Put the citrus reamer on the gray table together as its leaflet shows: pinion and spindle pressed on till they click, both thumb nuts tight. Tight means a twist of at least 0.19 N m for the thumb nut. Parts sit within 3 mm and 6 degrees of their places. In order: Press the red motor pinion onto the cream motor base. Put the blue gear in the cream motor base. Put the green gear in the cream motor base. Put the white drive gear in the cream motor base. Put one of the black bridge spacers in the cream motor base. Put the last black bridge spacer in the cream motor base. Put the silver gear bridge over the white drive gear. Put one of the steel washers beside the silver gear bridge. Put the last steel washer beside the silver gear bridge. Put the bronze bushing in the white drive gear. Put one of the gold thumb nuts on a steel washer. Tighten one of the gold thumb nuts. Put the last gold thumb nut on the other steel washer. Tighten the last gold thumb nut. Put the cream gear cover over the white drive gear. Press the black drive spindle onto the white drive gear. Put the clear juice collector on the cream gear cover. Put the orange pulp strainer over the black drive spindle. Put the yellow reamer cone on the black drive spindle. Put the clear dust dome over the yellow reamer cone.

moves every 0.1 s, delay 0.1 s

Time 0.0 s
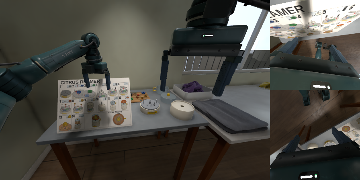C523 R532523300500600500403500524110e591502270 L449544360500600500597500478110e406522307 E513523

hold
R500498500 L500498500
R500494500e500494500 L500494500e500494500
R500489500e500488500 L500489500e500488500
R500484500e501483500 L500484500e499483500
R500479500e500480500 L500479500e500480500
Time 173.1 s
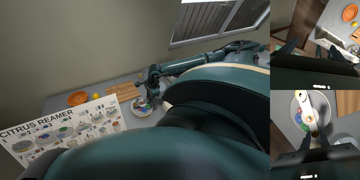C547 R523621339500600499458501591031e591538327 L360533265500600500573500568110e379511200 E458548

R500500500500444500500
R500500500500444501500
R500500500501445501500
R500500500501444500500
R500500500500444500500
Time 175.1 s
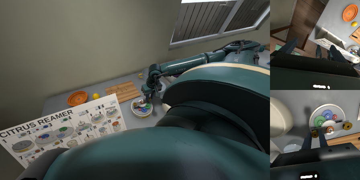C547 R523621339500600500401500483024e591538327 L360533265500600500573500568110e379511200 E458548

R500500500499556499500
R500500500499556500500
R500500500500556500500
R500500500500555499500
R501500500499556499500
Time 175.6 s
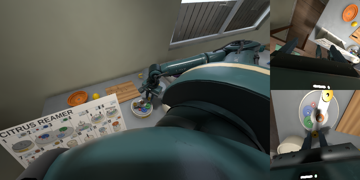C547 R523621339500600500428500569024e591538327 L360533265500600500573500568110e379511200 E458548

R501500500499556500500
R501500500499556499500
R501500500499556499500
R501500500499556499500
R501500500500556499500
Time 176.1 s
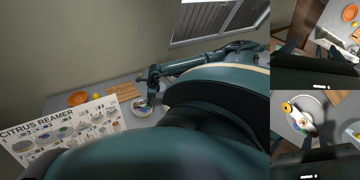C547 R523621339500600500532500595024e591538327 L360533265500600500573500568110e379511200 E458548

R501500499499556499500
R501500499499556500500
R500500499499556499500
R500500499499556499500
R500500499499556500500
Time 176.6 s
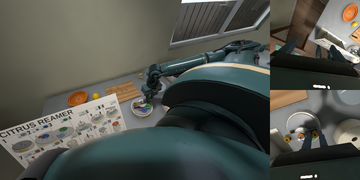C547 R523621339500600499598500520024e591538327 L360533265500600500573500568110e379511200 E458548

R500500499500555500500
R500500499499556499500
R500500499499556499500
R500500499499556499500
R500501499499556500500
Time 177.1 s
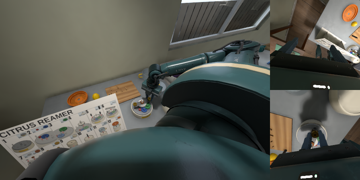C547 R523621339500600500567500426024e591538327 L360533265500600500573500568110e379511200 E458548

R500501499499552500500
R500501499499532500500
R500500500499512500500
hold
hold
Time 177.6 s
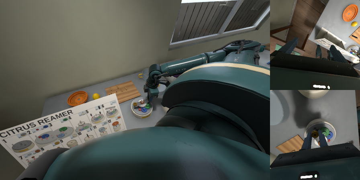C547 R523621339500600500514500401024e592538327 L360533265500600500573500568110e379511200 E458548

R500500500500477500514
R500500500500454500508
R500500500500445500500
R500500500501445500500
R500500500501444501500
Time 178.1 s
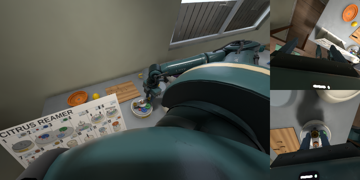C547 R523621339500600499570499428032e591538327 L360533265500600500573500568110e379511200 E458548

R500500500500444501500
R500500500500445500500
R500500500501444500500
R500500500501444500500
R500500500500444501500
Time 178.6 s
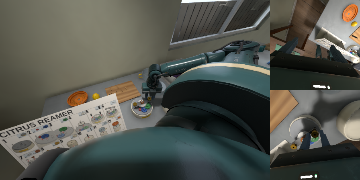C547 R523621339500600500597500524032e591538327 L360533265500600500573500568110e379511200 E458548

R500500500500445501500
R500500500501445500500
R500500500501444500500
R500500500500444500500
R500500500500445501500
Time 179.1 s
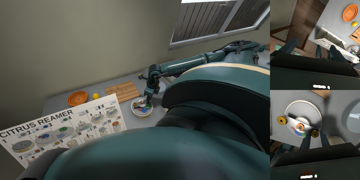C547 R523621339501600500529500596032e591538327 L360533265500600500573500568110e379511200 E458548

R500500500500444501500
R500500500500445500500
R500500500500444500500
R500500500500444501500
R500500500501444501500
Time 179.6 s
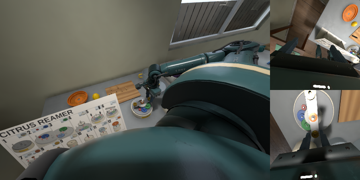C547 R523621339501600499433501574032e591538327 L360533265500600500573500568110e379511200 E458548

R500500500501444500500
R500500500500444500500
R500500500500445500500
R500500500500445501500
R500500500500444501500
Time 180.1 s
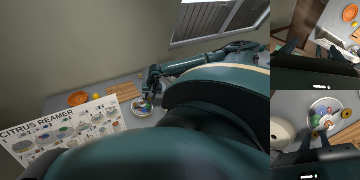C547 R523621338500600499402500480032e591538327 L360533265500600500573500568110e379511200 E458548

R500500501501445500500
R500500500501444500500
R500500500500448500500
R500500500500467500500
hold
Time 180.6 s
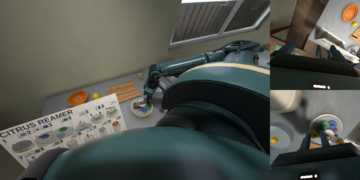C547 R523621339501600499461500408032e591539327 L360533265500600500573500568110e379511200 E458548

hold
hold
R500500500500523500468
R500500500500546500500
R500500500500555500500
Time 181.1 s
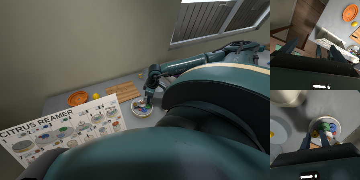C547 R523621339500600500445500416024e591538327 L360533265500600500573500568110e379511200 E458548

R500500500499556500500
R500500500499556500500
R500500500499555499500
R500500500500556499500
R500500500500556500500
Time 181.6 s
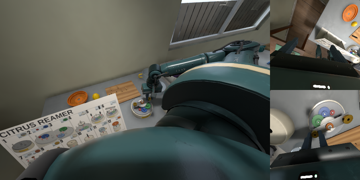C547 R523621339500600499400500494023e591539327 L360533265500600500573500568110e379511200 E458548

R500500500500556500500
R500500500499556500500
R500500500499555500500
R500500500500556499500
R500500500500556499500
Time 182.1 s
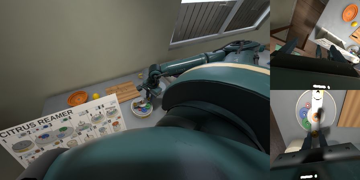C547 R523621339500600499452501588023e591538327 L360533265500600500573500568110e379511200 E458548

R500500500499555499500
R500500500499556500500
R500500500500556500500
R500500500500556500500
R500501500499555499500
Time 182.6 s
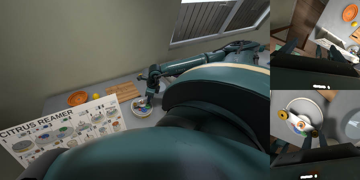C547 R523621339500600500552500586023e591538327 L360533265500600500573500568110e379511200 E458548

R500501500499555499500
R500501500499556500500
R500501500500556500500
R500501500500556500500
R500501500499556500500
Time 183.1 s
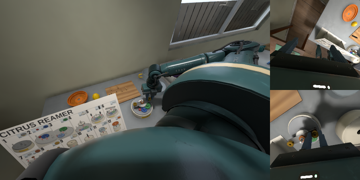C547 R523621339500600500600500500023e591538327 L360533265500600500573500568110e379511200 E458548

R500501500499555499500
R500501500499556499500
R500501500500556499500
R500501500500556500500
R500501500499552500500
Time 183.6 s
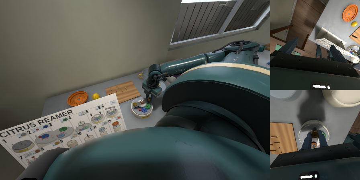C547 R523621339501600500551500414023e591539327 L360533265500600500573500568110e379511200 E458548

R500501500499533500500
R500500500500512500500
hold
hold
R500500500500477500514
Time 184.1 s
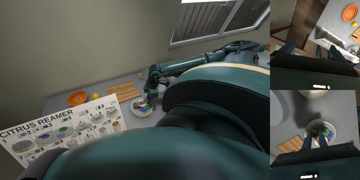C547 R523621339500600500514500401023e591538327 L360533265500600500573500568110e379511200 E458548

R500500500500454500508
R500500500500445500500
R500500500501444500500
R500500500501444501500
R500500500500444501500
